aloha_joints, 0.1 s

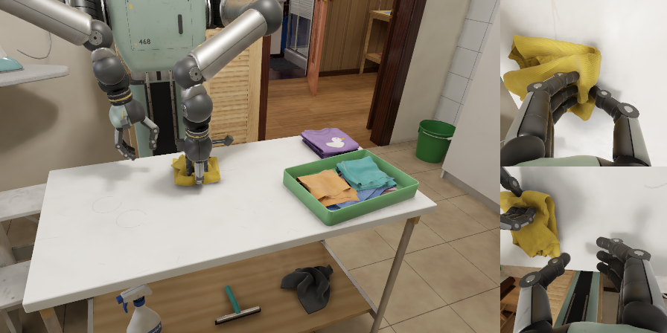R joints 118 38 -127 129 -50 6 -92, 415 -124 888, 2 21 -98, -3 -98 -21, 40, tips 0 -30 145, 23 28 147, 0 28 147, -23 28 147. L joints 98 4 -116 78 -72 24 -25, 507 15 825, -22 2 -98, 97 -14 -22, 16, tips 0 17 145, 23 -15 147, 0 -16 146, -23 -16 146. Torso joints 683. Base. Camera 1362 -164 1374, -80 32 -51, 35 94 3
[1.706, 0.075, -2.022, 1.359, -1.250, 0.423, -0.440, 0.12, 0.000, 0.017, 0.145, 0.023, -0.015, 0.147, 0.000, -0.016, 0.146, -0.023, -0.016, 0.146, 2.066, 0.672, -2.213, 2.257, -0.877, 0.100, -1.604, 0.32, 0.000, -0.030, 0.145, 0.023, 0.028, 0.147, 0.000, 0.028, 0.147, -0.023, 0.028, 0.147, 0.683, 0.000, 0.000, 0.000]

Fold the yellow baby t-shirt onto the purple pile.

[1.705, 0.081, -2.019, 1.376, -1.245, 0.407, -0.428, 0.07, 0.000, 0.012, 0.143, 0.023, -0.013, 0.147, 0.000, -0.014, 0.145, -0.023, -0.015, 0.145, 2.067, 0.671, -2.212, 2.257, -0.877, 0.101, -1.604, 0.32, 0.000, -0.030, 0.145, 0.023, 0.028, 0.147, 0.000, 0.028, 0.147, -0.023, 0.028, 0.147, 0.683, 0.000, 0.000, 0.000]
